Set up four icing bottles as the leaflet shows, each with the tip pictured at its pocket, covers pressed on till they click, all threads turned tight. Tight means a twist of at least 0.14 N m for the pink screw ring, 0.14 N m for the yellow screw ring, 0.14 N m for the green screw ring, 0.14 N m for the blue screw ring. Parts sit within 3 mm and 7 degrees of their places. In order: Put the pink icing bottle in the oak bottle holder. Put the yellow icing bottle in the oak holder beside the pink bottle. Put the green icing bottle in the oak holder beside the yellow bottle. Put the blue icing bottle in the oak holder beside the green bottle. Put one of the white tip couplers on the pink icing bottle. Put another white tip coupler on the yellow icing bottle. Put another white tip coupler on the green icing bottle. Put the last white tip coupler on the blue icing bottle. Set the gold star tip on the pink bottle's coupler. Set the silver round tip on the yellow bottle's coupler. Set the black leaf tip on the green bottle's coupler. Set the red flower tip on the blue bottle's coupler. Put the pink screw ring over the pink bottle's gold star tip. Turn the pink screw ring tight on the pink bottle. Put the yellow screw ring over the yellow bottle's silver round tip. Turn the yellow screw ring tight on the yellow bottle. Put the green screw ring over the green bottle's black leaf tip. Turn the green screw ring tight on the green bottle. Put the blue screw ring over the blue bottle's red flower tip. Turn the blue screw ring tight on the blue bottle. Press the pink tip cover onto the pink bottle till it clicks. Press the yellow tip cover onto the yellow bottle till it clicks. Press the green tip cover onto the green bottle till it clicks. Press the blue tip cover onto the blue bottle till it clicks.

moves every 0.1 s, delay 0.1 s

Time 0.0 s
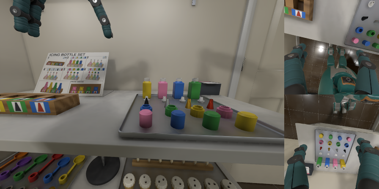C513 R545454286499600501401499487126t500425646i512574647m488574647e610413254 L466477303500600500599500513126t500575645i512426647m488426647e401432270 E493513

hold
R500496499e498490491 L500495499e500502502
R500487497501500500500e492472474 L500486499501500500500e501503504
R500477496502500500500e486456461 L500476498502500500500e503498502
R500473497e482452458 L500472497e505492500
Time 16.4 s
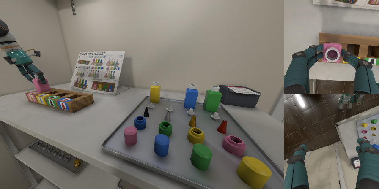C520 R607460233501600501422500563126t500425646i512574647m488574647e586416162 L363528372509595528594501466038t500529645i512474646m488473646e374446287 E539520

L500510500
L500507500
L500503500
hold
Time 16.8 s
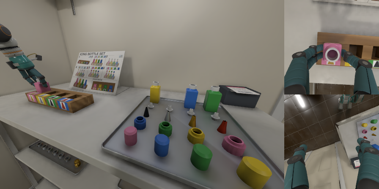C520 R607460233501600501422500563126t500425646i512574647m488574647e586416162 L363532373509595529594501466038t500529645i512474646m488473646e375447289 E539520

hold
Lt500488497i500511497m500510497
L500500500t500496499i500504499m500504499
Lt500501500i500499500m500499500
Lt500502500i500498500m500498500
Lt500503500i500496500m500496500
Lt500504500i500496500m500496500
Lt500505500i500493500m500494500
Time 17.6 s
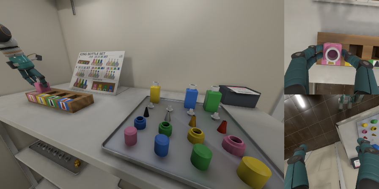C520 R607460233501600501422500563126t500425646i512574647m488574647e586416162 L363532373509595529594502466043t500532645i512471647m488471646e375447289 E539520

Lt500503500i500495500
L500496500
L500485499500500499500
L501474499
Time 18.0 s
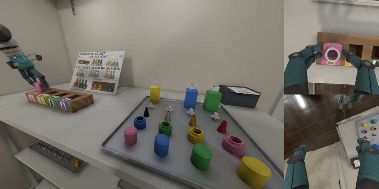C520 R607460233501600501422500563126t500425646i512574647m488574647e586416162 L363531373509595529594501466053t500536645i512466646m488466646e375447289 E539520

L505465499499500499500e496496489
L515463499
L530470498
L544480496
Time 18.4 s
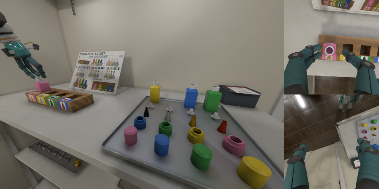C520 R607460233501600501422500563126t500425646i512574647m488574647e586416162 L367517372510595528594500466053t500536645i512465646m488466646e374444284 E539520

L551490495500501500500
L553496496
L554500496
L554502496e503501506
